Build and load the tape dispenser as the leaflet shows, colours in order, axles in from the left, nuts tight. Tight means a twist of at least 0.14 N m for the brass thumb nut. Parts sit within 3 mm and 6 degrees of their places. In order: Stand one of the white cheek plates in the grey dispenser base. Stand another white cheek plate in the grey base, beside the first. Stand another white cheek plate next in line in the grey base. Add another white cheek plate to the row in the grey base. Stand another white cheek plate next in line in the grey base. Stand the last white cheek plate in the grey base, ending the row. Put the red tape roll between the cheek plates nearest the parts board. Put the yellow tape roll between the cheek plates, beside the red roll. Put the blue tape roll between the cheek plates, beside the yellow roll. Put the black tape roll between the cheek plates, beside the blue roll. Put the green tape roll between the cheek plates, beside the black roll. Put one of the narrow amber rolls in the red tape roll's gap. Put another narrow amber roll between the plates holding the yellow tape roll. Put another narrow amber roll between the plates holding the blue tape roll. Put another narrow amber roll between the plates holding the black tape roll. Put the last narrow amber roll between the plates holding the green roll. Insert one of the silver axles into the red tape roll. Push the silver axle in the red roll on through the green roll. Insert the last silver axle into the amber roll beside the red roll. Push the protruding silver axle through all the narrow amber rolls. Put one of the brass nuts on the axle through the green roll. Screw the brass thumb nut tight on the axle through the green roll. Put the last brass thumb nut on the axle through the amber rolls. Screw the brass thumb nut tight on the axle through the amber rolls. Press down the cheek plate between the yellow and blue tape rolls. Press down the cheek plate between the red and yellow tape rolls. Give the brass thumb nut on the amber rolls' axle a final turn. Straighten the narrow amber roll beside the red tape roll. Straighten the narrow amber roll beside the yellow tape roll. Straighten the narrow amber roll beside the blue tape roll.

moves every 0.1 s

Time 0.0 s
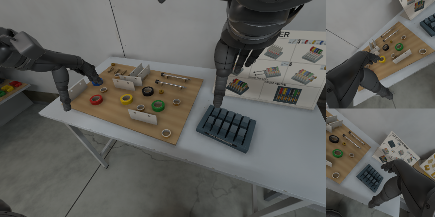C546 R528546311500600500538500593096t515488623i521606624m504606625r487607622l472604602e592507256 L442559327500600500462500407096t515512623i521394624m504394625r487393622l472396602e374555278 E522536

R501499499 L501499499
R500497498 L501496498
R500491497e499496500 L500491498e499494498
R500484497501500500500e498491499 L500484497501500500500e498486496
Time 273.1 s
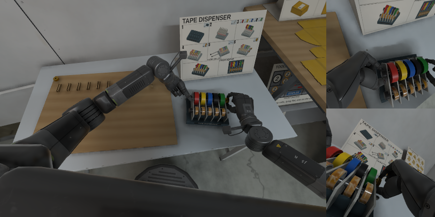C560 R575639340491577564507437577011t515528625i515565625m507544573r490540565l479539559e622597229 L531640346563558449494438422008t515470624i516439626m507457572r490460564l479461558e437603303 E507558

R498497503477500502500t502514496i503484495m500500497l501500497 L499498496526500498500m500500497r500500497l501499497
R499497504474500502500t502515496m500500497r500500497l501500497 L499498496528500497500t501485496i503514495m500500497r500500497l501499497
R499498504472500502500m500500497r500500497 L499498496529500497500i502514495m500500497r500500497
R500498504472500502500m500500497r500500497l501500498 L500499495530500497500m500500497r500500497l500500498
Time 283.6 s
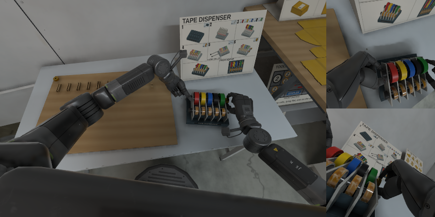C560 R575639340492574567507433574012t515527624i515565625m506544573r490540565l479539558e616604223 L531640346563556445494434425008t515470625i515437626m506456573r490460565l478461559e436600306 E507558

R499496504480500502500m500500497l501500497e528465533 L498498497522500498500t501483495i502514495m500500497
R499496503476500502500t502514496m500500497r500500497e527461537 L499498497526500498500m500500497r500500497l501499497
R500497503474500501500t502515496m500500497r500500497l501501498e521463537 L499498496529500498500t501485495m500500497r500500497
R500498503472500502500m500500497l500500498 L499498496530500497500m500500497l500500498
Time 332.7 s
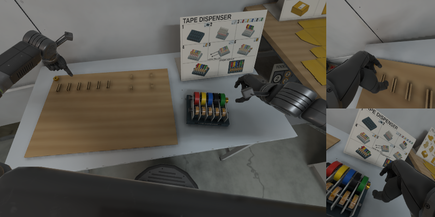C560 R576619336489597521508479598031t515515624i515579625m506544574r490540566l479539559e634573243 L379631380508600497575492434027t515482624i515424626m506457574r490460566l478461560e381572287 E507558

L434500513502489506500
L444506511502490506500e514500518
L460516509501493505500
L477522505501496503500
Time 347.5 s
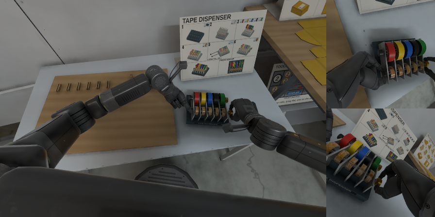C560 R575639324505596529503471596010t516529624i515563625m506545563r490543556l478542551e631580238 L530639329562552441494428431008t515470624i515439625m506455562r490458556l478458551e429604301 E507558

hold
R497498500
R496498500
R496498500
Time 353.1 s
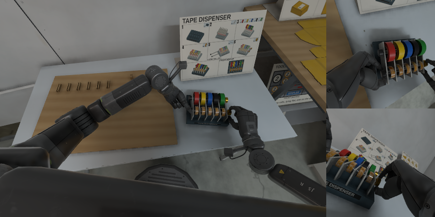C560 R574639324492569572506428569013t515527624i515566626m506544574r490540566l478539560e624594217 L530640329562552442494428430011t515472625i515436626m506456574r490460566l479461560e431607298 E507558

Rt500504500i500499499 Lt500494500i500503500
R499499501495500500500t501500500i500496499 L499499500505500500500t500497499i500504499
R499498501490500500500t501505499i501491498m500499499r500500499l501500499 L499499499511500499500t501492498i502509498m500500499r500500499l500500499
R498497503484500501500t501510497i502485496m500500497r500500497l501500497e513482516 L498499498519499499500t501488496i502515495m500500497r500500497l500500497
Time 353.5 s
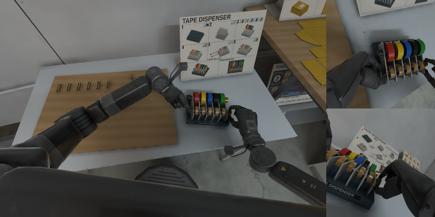C560 R574639324492573568506433574012t515527624i515565626m507544574r490540566l479539560e625592218 L530639329563556445494434425008t515470625i515437626m506456574r490460566l479461559e430608297 E507558

R499497504478500502500t501514496i502484495m500500497 L499498497525499498500t501485495i503517494
R499497504475500502500m500500497r500500497l501500497 L499498496528500498500m500500497r500500497l501500497
R500498504473500502500t501515496i502486496m500500497r500500497l501501497 L499498496530500497500i503515495m500500497r500500497l501499498
R500498504473500502500m500500497 L499498496530500497500m500500497l501499498
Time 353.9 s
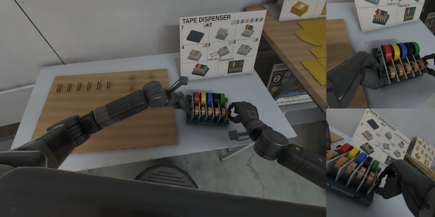C560 R574639325489591540508461592010t515528624i515563625m507544570r490540562l479539556e630583229 L530640329565570471493468406007t516470624i516439626m507456570r490460562l479461556e424612291 E507558

R500498504472500502500m500500497r500500497l500500498 L500499495530500497500m500500497r500500497l500500498
R500499505470500502500m500500497r500501497l500500498 L500499495533500497500
R499500506468500502500 L499500495536500497500m500500497r500500497l500500498
R499500506468500503500t501514496m500500497r500501498l500501498 L499500495537500497500
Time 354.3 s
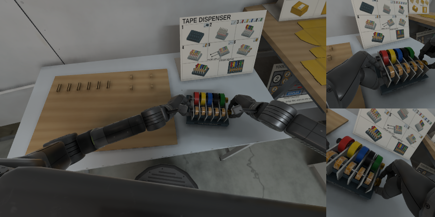C560 R575639326487599500509501600011t515528624i515563625m507544566r490541558l479540553e631580243 L530639328568574505492514401007t516470624i516438626m507456567r491460559l479460553e421619277 E507558

R499500505471500503500 L499500496533500497500m500500497r499499498l500499498
R499500504474500502500 L499501497529500497500
R498500504476500502500t501515496m500501498r500501499l500501499 L499502497527499497500m500499498l500499499
R498500503480500502500 L499502497523499498500t500486496m500499498r500499499l500499499e519514451
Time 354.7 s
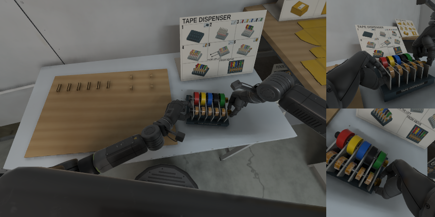C560 R574639326483591463508539592011t515528624i515563625m507544564r490541557l478541552e626581256 L530639328570562535494555417007t516469624i516438626m507456564r490459557l478459552e424626256 E507558

R499500502485500501500 L499502497518500499500
R499500501491500500500r499501499 L500501499511500499500
Lr500498499
hold
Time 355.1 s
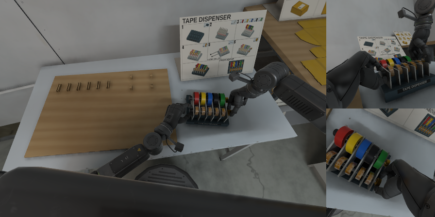C560 R574639326482584449507552585011t515528624i515563626m507545563r490542556l478541551e623582262 L530640327571554545495568427008t516469624i516438626m507455563r490458556l478458551e429629245 E507558

L499499500500500500500
hold
hold
R499498501t502512497i502489497 Lt500489497i501512496
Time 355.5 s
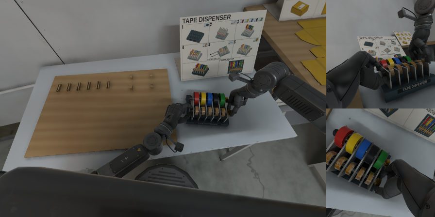C560 R574639326482585450507552585011t515528624i515563626m507545563r490542556l478541551e623582262 L530640327571554545494568427008t516469624i516438626m507455563r490457556l478458551e429629245 E507558

R499497501501500500500t501504499i501496499 L498498500499500500500t500496499i500505499
R499497500505500500500t500499500i500501500 L498497501494500500500t500501500i500499500
R499497498511500499500 L499496502488500501500t500501500
R500498497518500498500t500498500i500501500e514493476 L499497503480500501500t500501500i500498500e480489546
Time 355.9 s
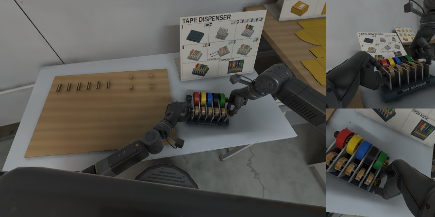C560 R574639326483590459508542590013t515527624i515565626m507545563r490542556l478541551e624582259 L530639328571559539494559419011t515472624i516436626m507455563r490457556l478458551e426628250 E507558

R500498496522500498500t500498500i500502500 L499498504474500502500t500502500i500498500
R499498494525500498500t500496500i500504500 L499499504470500503500t500504500i500496500
R499498494529500498500 L500499504466501503500
R499498493532500498500t500499500i500503500m500499505r500498503l501498502 L500498505463501503500t500501500i500497500m500501504r500501502l500501501e498478553
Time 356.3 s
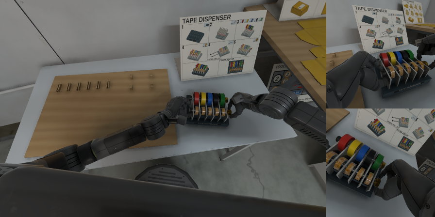C560 R575639326486599496509505600019t515523624i515569626m507545563r490542556l478541551e630579246 L530639329568573509493518402016t515475624i516433626m507455563r490457556l478458551e421622270 E507558

R499499492532500498500m500499506r500498506l501498505 L499498505463501503500m500501506r500502506l500502505e502477549
R498500493529500498500m499500506r500498506l501498505 L499499504466501503500m500500506r500502504l500501504e506480539
R498501494528500498500m499500506r500500503 L499500505468500503500i499500500m500500506r500503504l501502504e509483532
R498501495527500498500m500500502r500500502l500500502e492520468 L499500505469500502500m499501505r500502504l501501504
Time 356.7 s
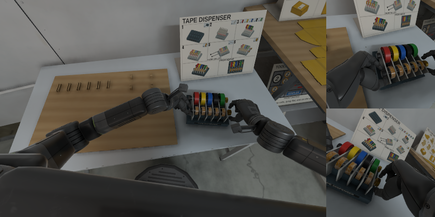C560 R574638324489592537507464593018t515524624i515570626m506544571r490540562l479539556e632580231 L530639329565571473493470405016t515474624i515431626m507456571r490460561l478461556e423614287 E507558

R498502496526500498500m500500502r500500502l500500502e485530463 L500500504469500502500l501500504
R499503496526500498500m500500502e476539457 L500501504470501502500m500500502
R500504496523501498500r500500502l500500502e469541456 L500501503474501502500m500500502r500500502
R502504496519501498500m500500502r500500502e469535462 L499501503479500502500l500500501
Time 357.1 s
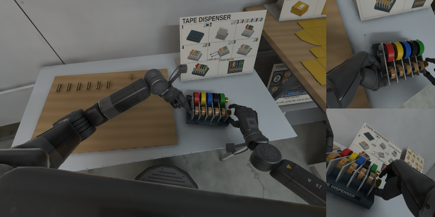C560 R573639324491575566506434575018t515524624i515570626m506544573r490540565l478539559e623594215 L530640330563557447494435424015t515474624i515431626m506457574r490461565l479461559e429609296 E507558

R502503498513501499500m500500502e476524475 L499500501485500501500r500499501
R501502499 L499500501r500499501
hold
R500499501
hold
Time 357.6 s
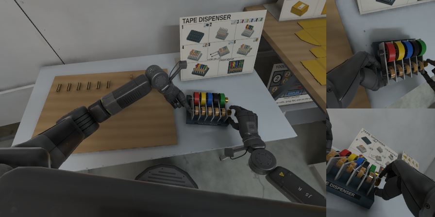C560 R574639323491569572506429570018t515524624i515570626m506544574r490540566l478539559e617600209 L530639330562552441494428431015t515474624i515431626m506457574r490460566l479461560e432608298 E507558

hold
R499500501501501499500t500502500i500496499 L499500499t500498500i500505499
R499501502t500505500i500493499 Lt500495500i501507500
R499501502i500494500 L499501499
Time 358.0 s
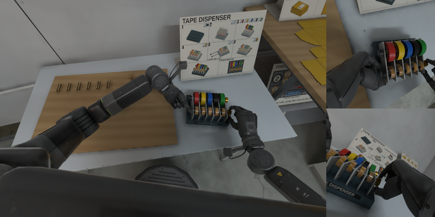C560 R574639324493568573506428569013t515527624i515566625m506544574r490540566l478539559e616601209 L530640329562552442495428430010t515472624i516436626m506457574r490460566l479461560e432608298 E507558

R499500502499500500500t500504500i500501500 L499500500501500499500t500495500i501506500
R499499501495500500500t501500500i500499500 L499499499506500499500t500498500i500504499
R499497502489500501500t501505499i501493498m500500499 L499498499513500499500t500493498i500509497m500500498r500500499l500500499
R499496504483500501500t501510498i502487497m500500497r500500497l501501498e525474528 L500498498520500499500t501487496i502513495m500500497r500500497l500500497
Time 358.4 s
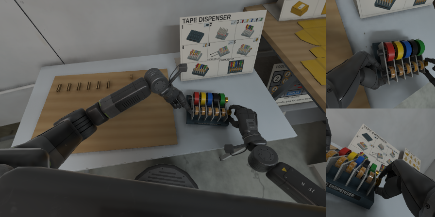C560 R574639324492576565507435576012t515527624i516565625m506544574r490540566l478539559e619599212 L530640329563558448494438422008t515471625i515438626m506457573r490460566l479461559e430609296 E507558

R499497504478500501500t501514496i502485496e528468536 L499498497525500498500t501485495i503515495m500500497l501500497
R500497504475500501500m500500497r500500497l501501497 L499498496528500497500m500500497r500500497
R500498504473500502500t501516495m500500497r500500497 L499498496529500497500t500487496m500500497r500500497l501499498
R500498504472500503500t501515496m500500497l500500498 L500498496530500497500t500486496m500500497l500500498
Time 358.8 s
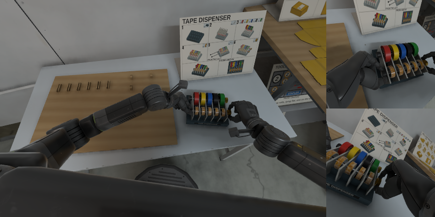C560 R574639325490593535508466594011t515528624i516564625m506544570r490540562l479540556e629587227 L530640329565572475492474404007t516470624i517438626m506457569r490460562l479460556e424612290 E507558

R500498505471500503500m500500497r500500497l500500498 L499499496532500497500i501515495m500500497r500500497l500500498
R500499506469500502500m500500497l500500498 L499499495535500497500m500500497r500500497l500500498
R500500506467500502500m500500497r500501497l500501498 L499500495538499497500m500500497l500499498
R499500506467500503500 L499501495537499497500m500500497r500499497l500499498
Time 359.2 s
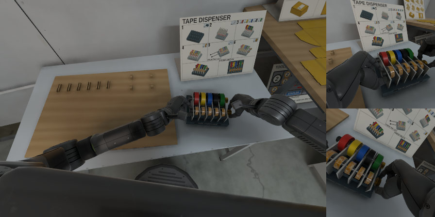C560 R575639326487599492509509599011t515528624i516564625m507544566r490541558l478541553e629583242 L530640328568572513492524403007t516470624i515438626m506456566r491460559l479460553e421620275 E507558

R499500506471500503500m500500497r500501498l500501498 L499501496533500497500
R499501505474500503500 L499501497529500497500t499486496m500499498l500499498
R499501504477500502500 L499501498526499497500r499499499
R498500504481500501500m500501499r500501499l500501499 L499502498522499498500
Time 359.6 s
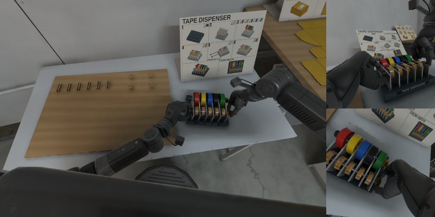C560 R575640326483589457507544589011t515528624i516564625m507544564r490541557l478541552e624585256 L530639328571559540494561421008t515470624i515438626m506456564r490459556l478459551e425627253 E507558

R498500503487500501500 L499503498515500499500e524509457
L498502499507500500500m500499499r500498499
R499499500498500500500i502486496r500501499 Lt500490497i502512496
L499500501t500490497i502513496
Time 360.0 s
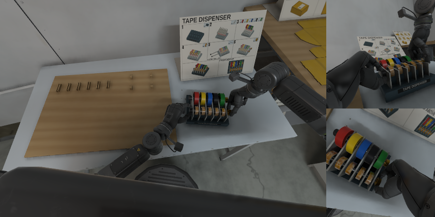C560 R574639326482585450507552585011t515529624i515565625m507545563r490542556l478542551e621585261 L530640328571555545494568427008t516470624i515438626m506455563r490457556l478458551e431629242 E507558

Lt499493498i501509497
L499500500t499494499i501508498m500501501r500500501
R499499501t501508498i501491498 Lt499497499i501505499
R499498501t500501500i500498500 L498499500t500499500i500501500m500499500r500500499
R499498501502500500500t500499500i500501500 L498498501498500500500t500501500i500500499m500499499r500500499
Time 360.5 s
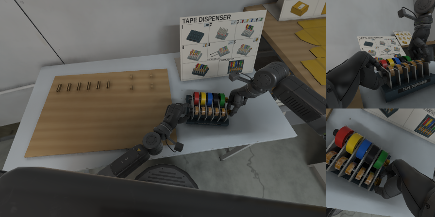C560 R574639326482585450507552585012t515528624i515565626m507545563r490543556l478542551e621585262 L530640327571555545494568427009t516470624i515437626m506455563r490457556l478458551e431629242 E507558

R499498500507500499500t500498500i500501500 L499497501493500500500t500501500i500499500
R500498498514500498500t500498500i500502500 L499496503485500501500t500502500i500499500
R500498496520500498500t500498500i500503500 L499497504477500502500t500502500i500498500e475487556
R499497495524500499500t500498500 L499498504472500502500t500503500i500497500e480483559
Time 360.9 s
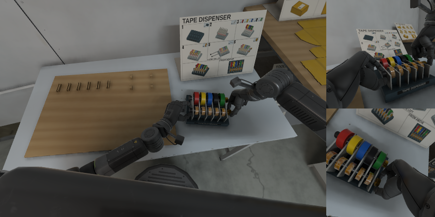C560 R575639326484593466508535593016t515526624i515568626m507545563r490543556l478542551e625585254 L530639328570563534494552415013t515473624i515435626m507454562r490457556l478459551e424626256 E507558

R499498494527500498500i500502500m500499505r500499504l501498503 L500499504468500503500
R499498493531501498500m500500506r500499503l501497504 L500499505463501503500i500497500m500501503r500501502l500501501
R499499493533500498500m500500506r500498507l500499503 L500499505461501503500t500499500i500499500m500502507r500503503l500501503
R498499493531500498500m500500503r500500504l501498503 L500499504463501503500t500499500m500502507r500502506l501503504
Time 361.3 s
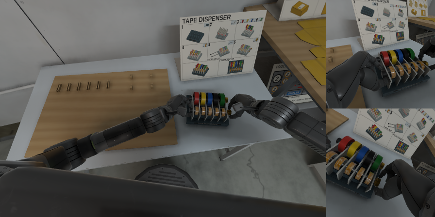C560 R575639325487599508509493599018t515524624i515570626m507545569r490541560l478540555e630582238 L530639329567574499493505400016t515475624i515432626m507456565r490458557l478459552e422619278 E507558

R498500494529500498500m500500502r500500503l501498503 L500499504466501503500m500501506r500501504l501501506e508481537
R498501495528500498500m500500502r500500502 L499499505468500503500m500500505l500500504e510483532
R498502495527500498500l500500502 L499500505469500502500m500500504r500500502l500500502e512486526
R498503496526500498500m500500502r500500502e476535456 L500501504470500502500r500500502l500500502e515488521
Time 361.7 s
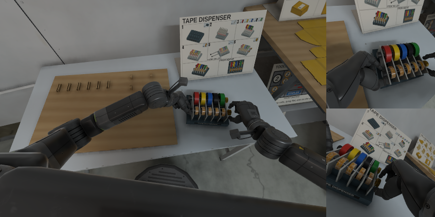C560 R574638324490588546507455589018t515524624i515570626m507544571r490541564l479538558e628587223 L529639329564568465493460409014t515474624i515432626m507457573r490459562l478461557e426612290 E507558

R499503496526500498500m500500502r500500502e460547447 L500501504471500502500
R501504496521501498500l500501501e456544451 L500501502476500502500r500500502
R502504496515501499500m499500502e461533465 L500500502482500501500r500500502l500500501
R502503499508501499500 L499499501490501500500r500500502
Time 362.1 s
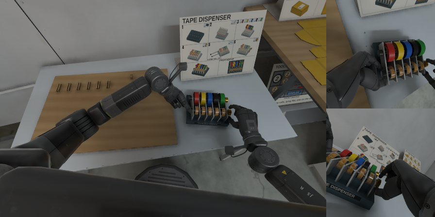C560 R574638324491571570506430571018t515524624i515570626m506544573r490541566l479539559e613603206 L530639330563553443495430428014t515474624i515432626m507457574r490460564l478461559e432609297 E507558

R501502500503501499500m500499501l500500501 L499500501
hold
hold
hold
hold
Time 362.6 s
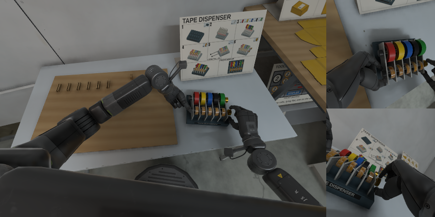C560 R574639323492569572506428569017t515524624i515570626m506543574r490541566l479539560e610605204 L530639330562552441494428430014t515474624i515432626m507457574r490459565l478461559e432609297 E507558

hold
hold
R499500500
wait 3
R499500502t500505500i500493499 L499500499500499501500t499495500i500507500
L500500499
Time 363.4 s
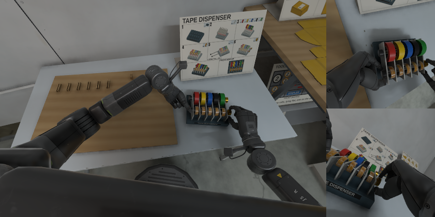C560 R574639324492569572506428569014t515527624i515567626m506543574r490541566l479539560e610605204 L530640329562552442495428430010t515472624i515435626m507457574r490459565l478461559e432609297 E507558

R499500502i500496500 Lt500495500i501507499
R499499501t501500500i500499500 L500499500501500500500t500499500i500504499
R499498502495500501500t501505499i501493498m500500499l500500499 L499499499506500499500t501494498i501508497l501500499
R499497503489500502500t501510497i501487496m500500497r500500497l501500497 L499498499513500499500t502488496i502513496m500500497r500500497l501500497
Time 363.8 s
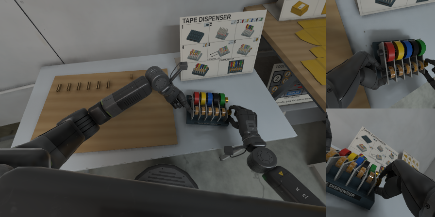C560 R574639324491572569506431572012t515527624i515565625m507543573r490541566l478539559e612604205 L530640329563555445495432426008t515471624i515438625m507457574r490460565l479461559e432609297 E507558

R499496504482500502500t501514496i502485496e539466536 L499498498520500498500t502485495i503515495
R500497504477500501500t501515496i502487496m500500497l501501497e541459545 L499498497526500498500t501486496m500500497r500500497
R500497504475500501500t502516496m500500497r499500497l501500497 L499498496528500498500m500500497r500500497l501500498
R500498504473500502500i502490497m500500497l500500498 L499498496530500497500m500500497l501499498
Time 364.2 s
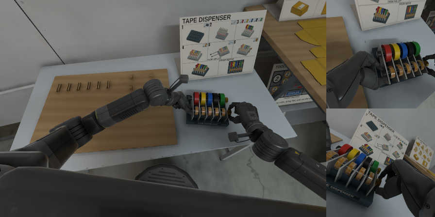C560 R574639325490590543508458590011t515527624i516563624m507543569r490541562l479539555e626591221 L530640329564570468493464407007t516469624i516438625m507457569r490460561l479461556e426612291 E507558

R500498504472500502500m500500497r500500497l500500498 L499498496531500497500m500500497r500500497l500499498
R500498505471500502500 L499499495532500497500m500500497r500500497l500500498
R500499505468500503500m500500497r500501497l500501498 L499499495535500497500
R499499506466500503500 L499500495538500497500m500500497r499499498l500499498
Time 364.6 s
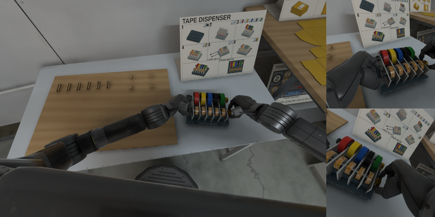C560 R575639325487599502509499600010t515528624i516563625m507543566r490541559l479540553e630584237 L530639328567574503492512401007t516469624i516438625m507457566r491460558l479460553e422618279 E507558

R499499506467500503500i501489497m500500497r500501497l500501498 L499500495537500497500
R498499506472500503500 L498501496532500497500
R498500505475500503500 L498501497529499497500m500499498r500499499l500499499
R499500504478500502500m500501499r499501499l500501499 L499501497526499497500
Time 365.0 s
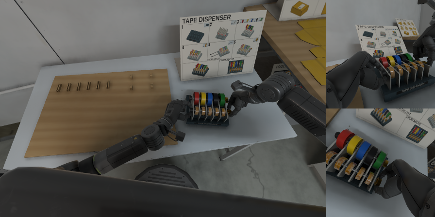C560 R574639326483591463508539592010t515528624i516564625m507543564r490542557l478541552e625586253 L530639328570562535494554416007t516469624i516438625m507456563r490458557l478459552e423626258 E507558

R499500504482500501500 L499502497521500498500e523511451
R498499502488500501500 L499502498514500499500m500499500r500499499l500500499e518506467
R498499501494500500500 L499501499507500500500
L499500500
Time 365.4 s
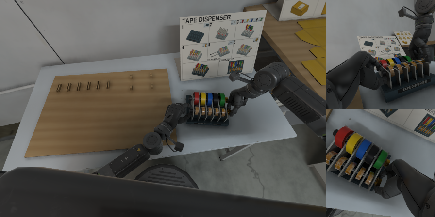C560 R574639326482584450507552585010t515529624i515564625m507544563r490542556l478542551e621587261 L530640328571555545494568427008t516469624i516438625m507455563r490457556l478458551e430629244 E507558

hold
hold
R499498501t501508498i501493498 L499499500t500493498i501508498
R500497501501500500500t500501500i500499500 L498498500t500499500i500501500
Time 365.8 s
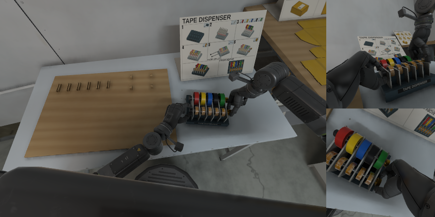C560 R574639326482585450507552585011t515528624i515564625m507544563r490542556l478542551e621587261 L530640328571555545494568427008t516470624i516437626m507455563r490457556l478458551e430629243 E507558

R500497500505500500500t500499500i500501500 L498497501494500500500t500501500i500499500
R500498499511500499500t500499500i500501500 L499496502487500500500t500501500i500499500
R499498497518500498500t500498500i500502500 L499496503480500501500t500502500i500498500e477489550
R499498495523500498500t500497500i500502500 L499498504474500503500t500502500i500497500e479485557
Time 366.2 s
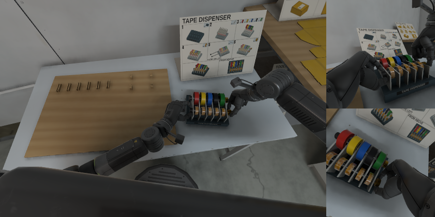C560 R574639326484593467508534594014t515526625i515566625m507544563r490542556l478542551e624586255 L530639328570563533494551414012t516472624i516435626m507455563r490457556l478458551e424627254 E507558

R499498494525500498500i500502500 L499499504470500503500t500502500e487483555
R500498494529500498500i500502500m500499503r500499502l500499502 L500499504466501503500
R499499493532500498500m500500506r500499504l500499503 L500499505462501503500i500498500m500501504r500502502l500501501
R498500492532500498500i500502500m500500506l501498506 L500499505462501503500m500502507r500502506l501502505
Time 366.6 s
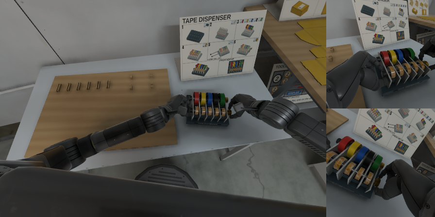C560 R575638325487599508509493599017t515524624i515569625m507544567r490541559l478541553e629583239 L530639329567574498493504400015t516474624i516433626m507456565r490459557l478459551e421620276 E507558

R498500493531500498500m499500506r500499506l501499504 L500499505464501503500i499499500m500502508r500500505l500501504
R498501494529500498500m499500505l500500503 L500499505467501503500m499500506r500500503l501502504e510481534
R498502495528500498500m500499503r500499505l500500502 L500500505468500503500m499500502r500500502l501501504e511483529
R497503496528500498500m500500502r500500502e474537454 L500501505468500502500m500500502r500500502l501501504
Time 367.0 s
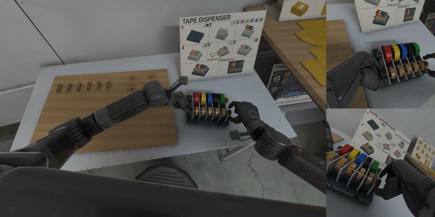C560 R574638324489587548507453588018t515524624i515570625m506543573r490540565l478540558e628588223 L530640329564568463493457410014t516474624i515432626m506457572r490459562l479461557e425612290 E507558

R498503496527500498500m500500502r500500502l501500501e455552443 L500501504469500502500m500500502r500500502
R501504496523501498500l501500501 L499500503474500502500r500500502
R503505496517502498500 L500500501480500501500r500500502
R502504498510502498500 L500500501488500500500
